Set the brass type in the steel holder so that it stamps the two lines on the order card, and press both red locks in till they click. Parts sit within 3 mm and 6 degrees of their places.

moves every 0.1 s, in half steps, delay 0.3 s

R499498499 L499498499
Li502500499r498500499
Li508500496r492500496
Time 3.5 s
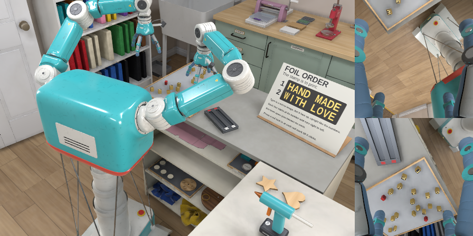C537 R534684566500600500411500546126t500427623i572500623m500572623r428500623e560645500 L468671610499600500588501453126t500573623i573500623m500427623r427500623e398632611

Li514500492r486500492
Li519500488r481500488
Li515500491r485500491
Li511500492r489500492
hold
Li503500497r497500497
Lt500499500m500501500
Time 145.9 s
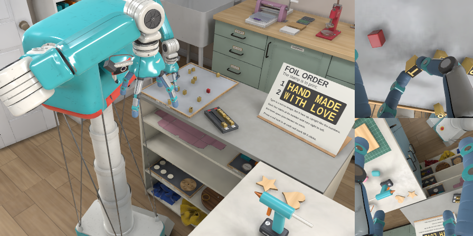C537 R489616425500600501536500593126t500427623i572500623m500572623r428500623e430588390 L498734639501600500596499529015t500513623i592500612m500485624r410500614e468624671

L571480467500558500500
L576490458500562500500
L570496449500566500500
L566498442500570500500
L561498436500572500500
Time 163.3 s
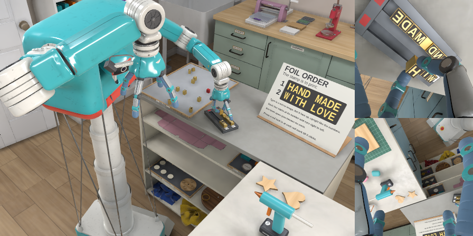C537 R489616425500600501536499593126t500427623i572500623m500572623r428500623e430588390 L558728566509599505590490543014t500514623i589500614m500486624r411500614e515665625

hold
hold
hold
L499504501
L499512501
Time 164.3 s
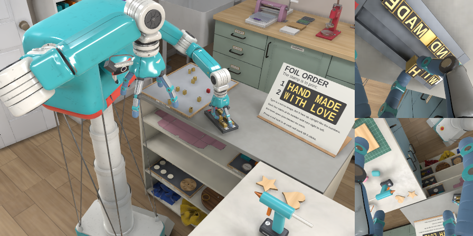C537 R489616425500600501536499593126t500427623i572500623m500572623r428500623e430588390 L558734563509599505589490544014t500514623i589500614m500486624r411500614e515668621

L499506499
L500502497
L500500497
hold
L500500500
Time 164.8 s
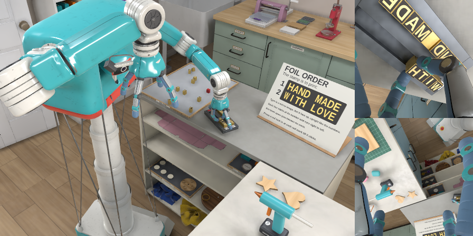C537 R489616425500600501536499593126t500427623i572500623m500572623r428500623e430588390 L558738563509599505589490544014t500514623i589500614m500486624r411500614e514669620

hold
hold
hold
Lt500498499m500503499
Lt500501500m500501500
Lt500502500m500498500
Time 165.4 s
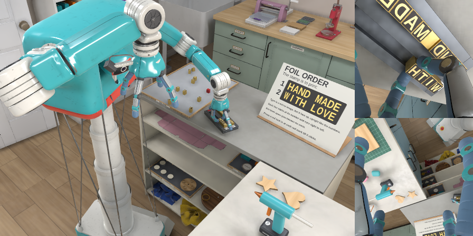C537 R489616425500600501536499593126t500427623i572500623m500572623r428500623e430588390 L558738563509599505589490544014t500514623i589500614m500486624r411500614e514670619

Lt500503500m500497500
Lt500503500m500496500
Lm500496500
Lt500501500i503500497r496500497
Li505500496m500499499r495500496
L499492501t500499500i506500496m500500499r495500496
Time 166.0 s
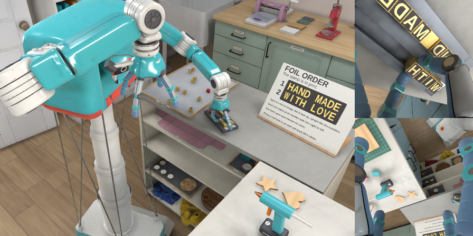C537 R489616425500600501536499593126t500427623i572500623m500572623r428500623e430588390 L558738563509599505589490544020t500517623i589500614m500484624r411500614e514670619

L499480501r496500497
L497468508i502500498
L494462520
L489466541t500502500i502500498m500498500r498500498
L486476563499500501500r498500498
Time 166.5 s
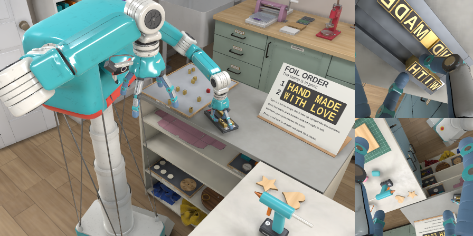C537 R489616425500600501536499593126t500427623i572500623m500572623r428500623e430588390 L558736563509599505589490544022t500518623i596500609m500482623r405500610e514669620

L483486583
L480492597499500501500
L480496603499500504500i503500497
L479498606499498504500
L478498607i503500497
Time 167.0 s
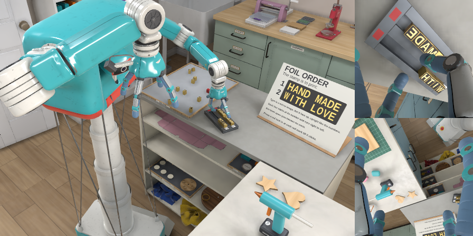C537 R489616425500600501536499593126t500427623i572500623m500572623r428500623e430588390 L555730576509600504589490544026t500519623i594500611m500480623r405500610e511664633

L477498606499500501500
L478498604497500503500
L479498606
L478498604500500503500
L478496604500498503500
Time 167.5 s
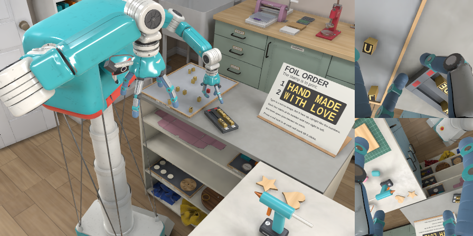C537 R489616425500600501536499593126t500427623i572500623m500572623r428500623e430588390 L549729604506600503589493545026t500520623i594500611m500480623r405500610e499652652

L479496606500498503500
L478498604499500504500
L478498604
L477498606500500503500
L478498607
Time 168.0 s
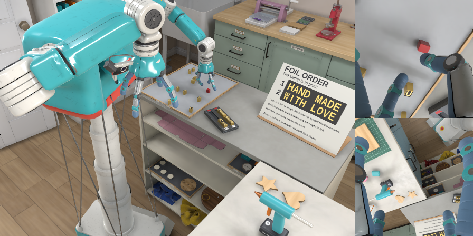C537 R489616425500600501536499593126t500427623i572500623m500572623r428500623e430588390 L544729633503600502589497546026t500520623i594500611m500480623r405500610e489638663

L477498606
L477496606499498501500
L477498606
L478500599
L478504584503500500500
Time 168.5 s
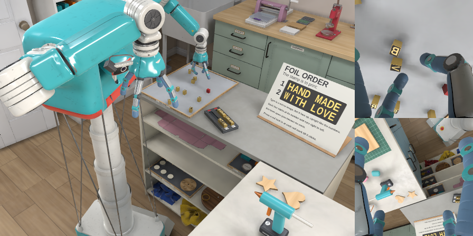C537 R489616425500600501536499593126t500427623i572500623m500572623r428500623e430588390 L538729661501600500589499546026t500520623i594500611m500480623r405500610e482629667

L483508569
L486514552
L491516534
L497512517
L497506506
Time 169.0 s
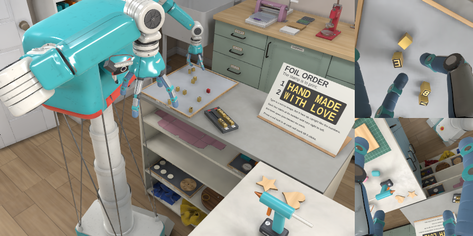C537 R489616425500600501536499593126t500427623i572500623m500572623r428500623e430588390 L532730686500600500589500546026t500520623i594500611m500480623r405500610e478632668

hold
hold
hold
L500498500
L500502500
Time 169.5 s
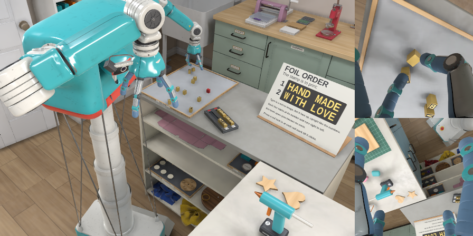C537 R489616425500600501536499593126t500427623i572500623m500572623r428500623e430588390 L531733690500600500589500546026t500520623i594500611m500480623r405500610e478636667

L501510499
L501516499
L500520500
L500520500
L497516500
L499508501t500494500i502500498m500505500
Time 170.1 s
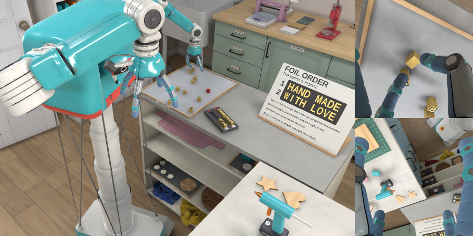C537 R489616425500600501536499593126t500427623i572500623m500572623r428500623e430588390 L532736690500600500589500546026t500520623i594500611m500480623r405500610e479638666

L499504501
Lt500494500m500505500
Lt500494500m500505500
L500498500t500494500i503500497m500503500
Lt500497498m500504498r499500499
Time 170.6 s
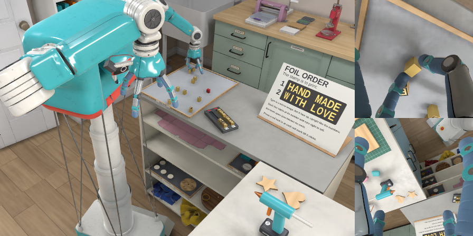C537 R489616425500600501536499593126t500427623i572500623m500572623r428500623e430588390 L532740690500600500589500546019t500515624i593500611m500483623r405500610e479642665

Li501500499m500505497r501500500
Lr501500501
Li501500500
L500490500
L500478500
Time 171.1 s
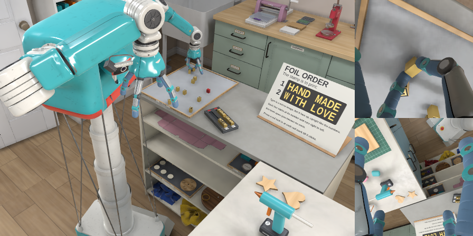C537 R489616425500600501536499593126t500427623i572500623m500572623r428500623e430588390 L532740690500600500589500546015t500513623i592500612m500485623r407500612e480643665

L500464500i499500501r501500500
L501454496i497500502
L505448479e491452511
L511452454i499500501r502500502
L516466427500502500500i499500501
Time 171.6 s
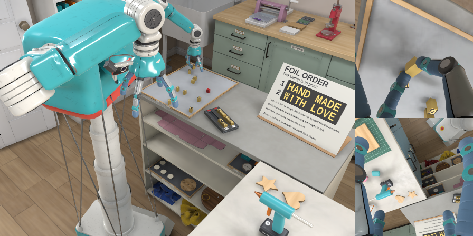C537 R489616425500600501536500593126t500427623i572500623m500572623r428500623e430588390 L532735690500600500589500546015t500513623i593500612m500485623r408500612e479639666

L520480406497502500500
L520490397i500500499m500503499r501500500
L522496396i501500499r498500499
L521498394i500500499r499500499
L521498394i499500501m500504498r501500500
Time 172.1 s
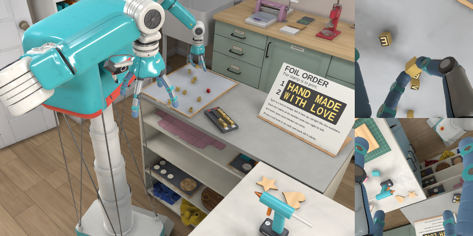C537 R489616425500600501536500593126t500427623i572500623m500572623r428500623e430588390 L536726672500600500589500546015t500513623i590500614m500485623r410500614e480626668

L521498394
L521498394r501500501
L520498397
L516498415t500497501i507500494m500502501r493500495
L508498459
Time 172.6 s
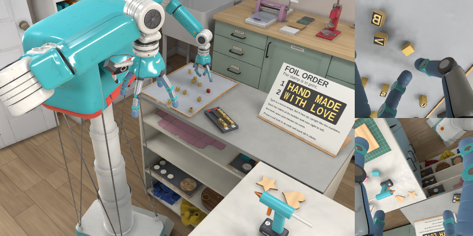C537 R489616425500600501536500593126t500427623i572500623m500572623r428500623e430588390 L541726644500600500589500546009t500511622i589500614m500488622r411500614e486629665

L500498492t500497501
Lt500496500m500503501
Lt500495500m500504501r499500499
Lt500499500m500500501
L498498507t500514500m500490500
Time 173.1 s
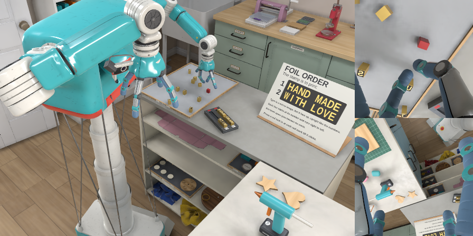C537 R489616425500600501536500593126t500427623i572500623m500572623r428500623e430588390 L544726630500600500589500546004t500507623i595500609m500490623r405500609e490637662

L494498520t500516500m500489499r499500499
L488496534
L482496545t500505500
L479504553
L478514560
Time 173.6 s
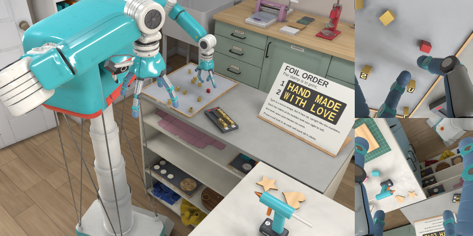C537 R489616425500600501536499593126t500427623i572500623m500572623r428500623e430588390 L543726633500600500589500546020t500517623i596500608m500484623r405500610e490636663

L482522551
L487528535
L491526517
L497518506
hold
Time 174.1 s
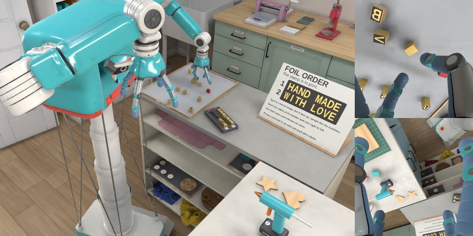C537 R489616425500600501536499593126t500427623i572500623m500572623r428500623e430588390 L539730646500600500589500546026t500520623i596500608m500481623r405500610e485631665

hold
L497498500
hold
L500498500500502500500
L501500499500514500500
L500506497500530500500
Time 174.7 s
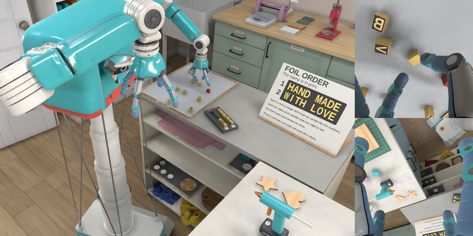C537 R489616425500600501536499593126t500427623i572500623m500572623r428500623e430588390 L538734647500600500589500546026t500520623i596500608m500481623r405500610e485634665

L500510497500528500500
L499510499
L499514501
L499516501
L499514499
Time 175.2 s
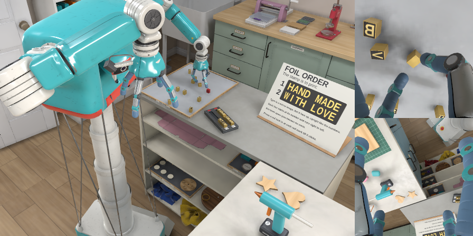C537 R489616425500600501536499593126t500427623i572500623m500572623r428500623e430588390 L538735647500600500595500530026t500520623i596500608m500481623r405500610e485636665

L500512500t500498500m500501500
Lt500495500m500504500
L497502500t500495500
L497500500t500495500m500504500
Lt500495500m500504500
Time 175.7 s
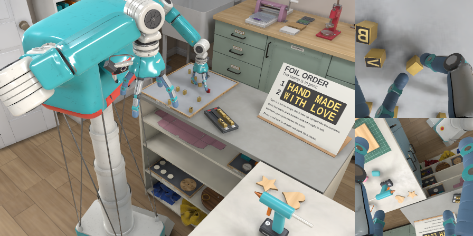C537 R489616425500600501536499593126t500427623i572500623m500572623r428500623e430588390 L538740647500600500595500530024t500519623i596500608m500481623r405500610e485640664

L500498500t500495500m500504500
Lt500498499m500502499
Lt500498498i498500502m500504498r501500500
Li497500503r501500501
Lr501500501
L499490501i495500504
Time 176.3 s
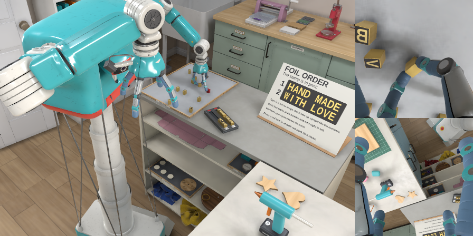C537 R489616425500600501536499593126t500427623i572500623m500572623r428500623e430588390 L538740647500600500595500530015t500513624i596500608m500484624r405500610e485640664

L500476500
L500460497r501500500
L502450493500498500500
L506448472
L512454444500496500500i499500501r502500502
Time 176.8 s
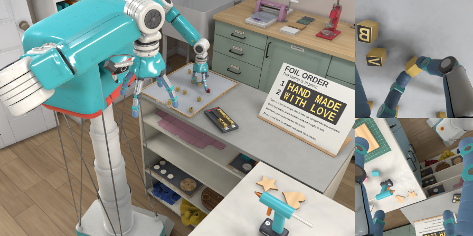C537 R489616425500600501536500593126t500427623i572500623m500572623r428500623e430588390 L538738647500600500595500530015t500513623i591500613m500485623r407500611e485638664

L519470418500496500500
L523486403500496500500
L523494394499494501500r501500501
L523496392r499500499
L522498393500496500500
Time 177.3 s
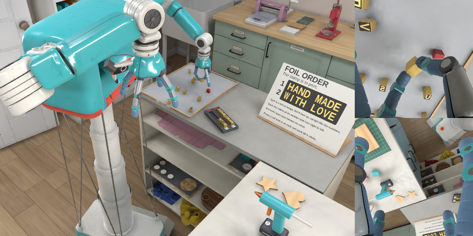C537 R489616425500600501536500593126t500427623i572500623m500572623r428500623e430588390 L541727636500600500594500533015t500513623i590500614m500485623r409500613e488633664

L523498392500494500500
L523496392499494499500
L522498393499494499500
L522498393500496500500
L523498394500496500500
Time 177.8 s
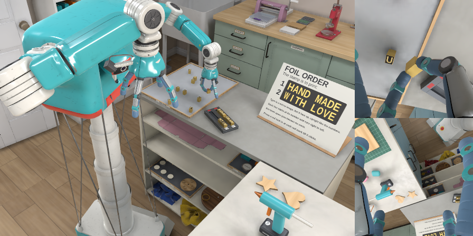C537 R489616425500600501536500593126t500427623i572500623m500572623r428500623e430588390 L548726607500600500593500537015t500513623i590500614m500485623r411500614e499648654

L520500403500496500500
L516506415500496500500
L513514435500496500500
L508520453500496500500
L505518473
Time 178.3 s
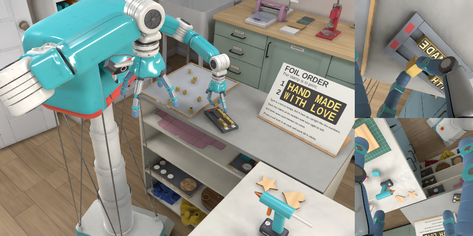C537 R489616425500600501536500593126t500427623i572500623m500572623r428500623e430588390 L554726581501600500591500541015t500513623i589500614m500485623r411500615e511660635

L502514490
L499508499
hold
hold
L499504501
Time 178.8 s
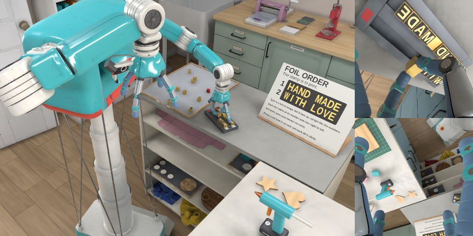C537 R489616425500600501536499593126t500427623i572500623m500572623r428500623e430588390 L557732567500600500590500544015t500513623i589500614m500485623r411500615e515665624

L497512500500502500500
L499514499
L500514500
L500512500
L497512500
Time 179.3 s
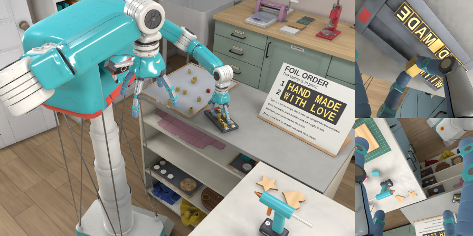C537 R489616425500600501536499593126t500427623i572500623m500572623r428500623e430588390 L557734567500600500590500543015t500513623i589500614m500485623r411500615e514666624

L497508500
L499506499
hold
L500500497
hold
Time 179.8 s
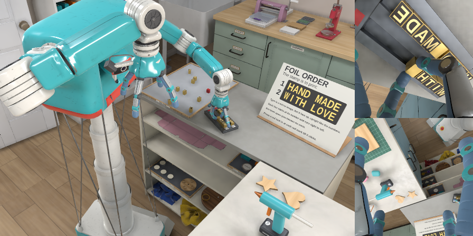C537 R489616425500600501536500593126t500427623i572500623m500572623r428500623e430588390 L557738567500600500590500543015t500513623i589500614m500485623r411500615e514668623

L500500500
hold
hold
hold
Lt500499500m500502499r498500499
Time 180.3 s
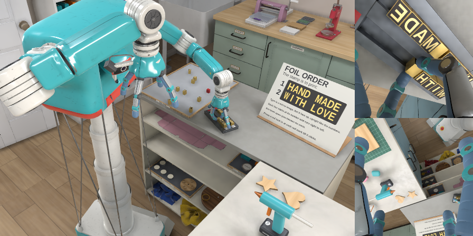C537 R489616425500600501536500593126t500427623i572500623m500572623r428500623e430588390 L557739566500600500590500543015t500513623i589500614m500485623r411500615e514668622

Lt500500501m500501500r499500500
Lt500502500m500498500
Lt500503499m500497500
hold
Lt500502500i502500499m500499500r498500498
Li504500497r495500496
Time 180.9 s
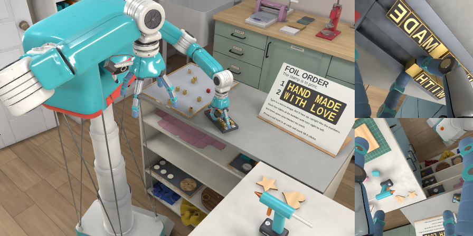C537 R489616425500600501536499593126t500427623i572500623m500572623r428500623e430588390 L557739566500600500590500543017t500515624i589500614m500484623r411500615e514668622

Lt500501500i505500496r496500497
L499496501i504500496
L499490501r497500497
L499484501i502500498r496500497
L497478500i503500497
L496474501500510500500t500502500m500498500
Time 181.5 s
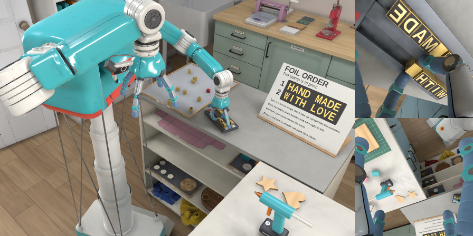C537 R489616425500600501536499593126t500427623i572500623m500572623r428500623e430588390 L557739566500600500590500543021t500517623i594500611m500482623r409500613e514668622

L491472505500528500500r497500497
L483472511500542500500r497500497
L471476516499552499500r497500497
L466482522499558501500r498500498
L464488523500562500500
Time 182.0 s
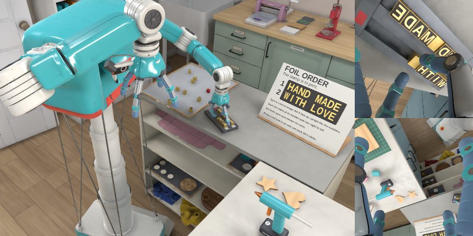C537 R489616425500600501536499593126t500427623i572500623m500572623r428500623e430588390 L556733567500600500594500534024t500519623i593500611m500481623r407500611e515665624

L463492522500568500500r498500498
L463494522500572500500r498500498
L461496523500574500500
L463498525500574500500
L464498523499576499500
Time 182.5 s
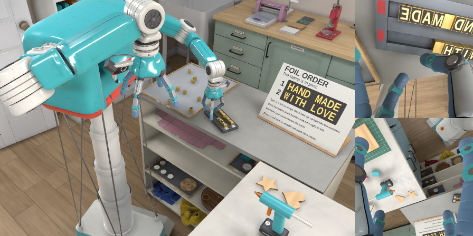C537 R489616425500600501536499593126t500427623i572500623m500572623r428500623e430588390 L547730572500600500598500479025t500520623i593500611m500480623r409500613e513659633

L463498522499578499500
L463498522500576500500
L463498522500576500500
L463498522500574500500
L461502523500570500500
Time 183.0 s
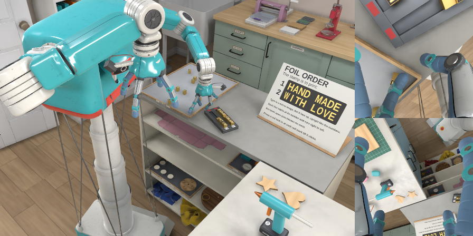C537 R489616425500600501536499593126t500427623i572500623m500572623r428500623e430588390 L537730578500600500560500420025t500520623i593500611m500480623r410500614e511652641

L466506522500564500500
L471508519500560500500
L477510514500554500500
L483510508500548500500
L490508507500534500500
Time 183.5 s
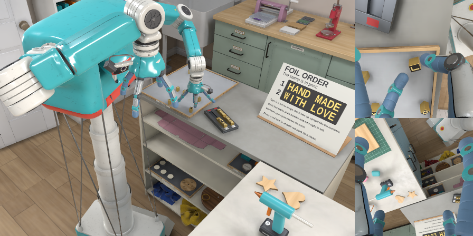C537 R489616425500600501536499593126t500427623i572500623m500572623r428500623e430588390 L528731584500600500497500400025t500520623i593500611m500480623r410500614e509646647

L496506504500516500500
hold
hold
hold
L500504503500502500500
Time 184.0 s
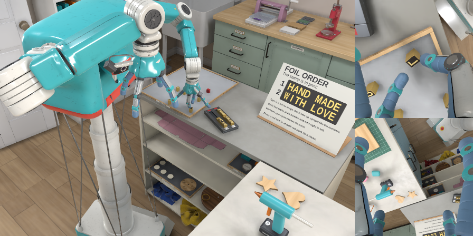C537 R489616425500600501536499593126t500427623i572500623m500572623r428500623e430588390 L524733587500600500461500408025t500520623i593500611m500480623r410500614e509645648

L500512506500506500500
L499516504500506500500
L499518501
L500516500
L500512500t500496500m500504500r494500495
L499506501m500505500
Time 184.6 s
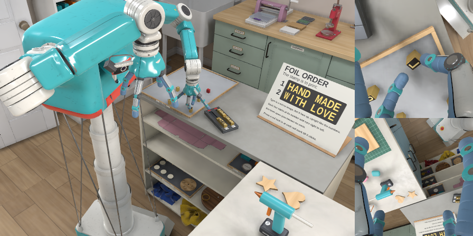C537 R489616425500600501536499593126t500427623i572500623m500572623r428500623e430588390 L524736587500600500458500409025t500520623i593500611m500480623r410500614e508646647

Lt500496500m500505500
Lt500496500m500505500r497500497
L500498500t500496500m500505500
Lt500501500m500503500
Lt500498499i502500498m500504498r499500499
